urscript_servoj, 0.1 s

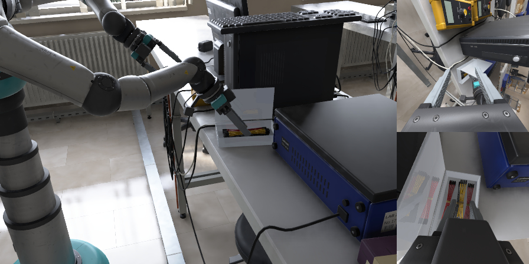R joints 52 14 -55 62 20 -65 50, 624 -103 865, 60 -8 -80, -14 -99 -1, 33. L joints 94 50 -114 125 29 -51 -4, 475 87 987, 70 -27 -67, 65 -15 74, 60. Torso joints 285. Camera 286 -958 1327, 21 87 -46, 97 -25 -4
servoj([0.9158, 0.2421, -0.9673, 1.0739, 0.3465, -1.1267, 0.8812]) # right
rq_move(150) # right
servoj([1.6327, 0.8787, -1.9831, 2.1753, 0.5041, -0.8970, -0.0703]) # left
rq_move(63) # left
set_torso([0.285])

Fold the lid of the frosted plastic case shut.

servoj([0.9134, 0.2646, -0.9602, 1.1469, 0.3504, -1.1804, 0.8904]) # right
servoj([1.6328, 0.8785, -1.9830, 2.1763, 0.5038, -0.8984, -0.0699]) # left
